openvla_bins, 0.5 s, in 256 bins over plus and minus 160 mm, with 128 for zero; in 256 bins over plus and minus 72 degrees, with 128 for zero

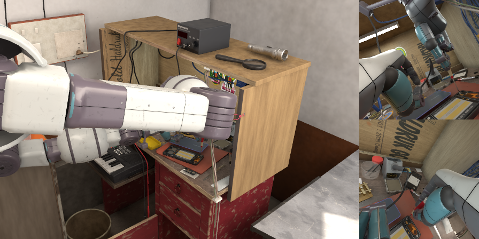R 91 71 1417, 3 85 52, 100 -4 1, 0, tips 22 44 153, 25 70 155, 9 56 79. L 23 63 1495, 69 46 56, -56 83 0, 0, tips 24 -45 133, 27 -72 135, 9 -54 93. Base. Camera 1592, 3 -88 -47

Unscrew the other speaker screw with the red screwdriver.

127 129 128 128 140 135 0 128 128 128 128 128 128 128 128 128 128 128 128 128 128 128 0 128 128 128 128 128 128 128 128 128 128 128 128
